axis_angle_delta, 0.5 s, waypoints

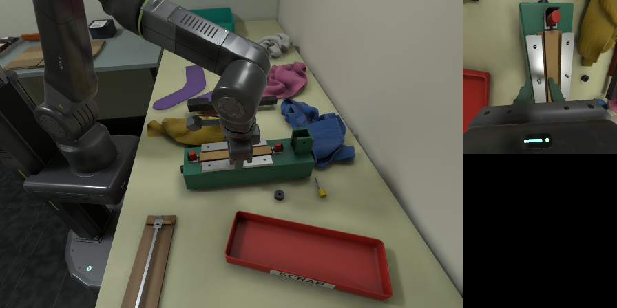R 553 -111 95, -5 26 -97, -19 95 26, 34. Base. Camera 597 -527 529, -10 70 -71, 99 10 -4

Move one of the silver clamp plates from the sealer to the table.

position: -0.1 0.0 -1.3; gripper: 3.0
base: 0.0 0.0 0.0
